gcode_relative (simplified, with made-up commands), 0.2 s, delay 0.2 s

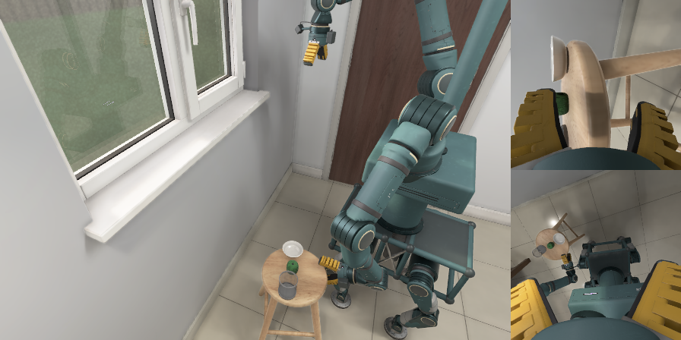R 466 12 1067, 0 4 -100, 0 -100 -4, 87. L 206 320 378, 93 10 -36, -36 -3 -93, 71. Camera 62 1020 1336, 45 -68 -58, -83 -55 0

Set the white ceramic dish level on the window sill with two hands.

T1 G91 G1 X1.6 Y5.0 Z-38.8 A4.9 B-0.1 C-0.2 S60.4
T2 G91 G1 X-3.8 Y6.7 Z11.9 A-2.1 B5.0 C4.1 S63.8
